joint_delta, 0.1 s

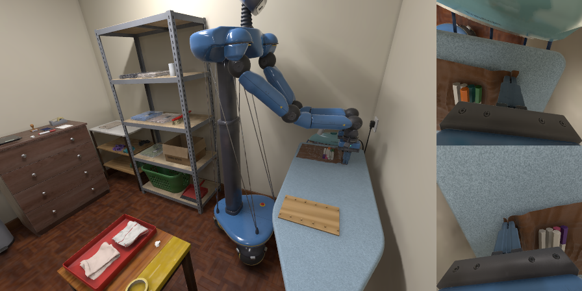R joints -22 40 46 0 -86 -69, 609 3 893, 0 0 -100, -100 -2 0, 2. L joints -5 28 66 0 -94 -84, 601 168 893, 1 0 -100, 100 2 1, 2. Torso joints 770. Base. Camera 535 -1164 1476, -50 76 -41, 85 52 -8

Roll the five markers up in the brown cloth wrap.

R493450609486468507502 L498469570497486501501
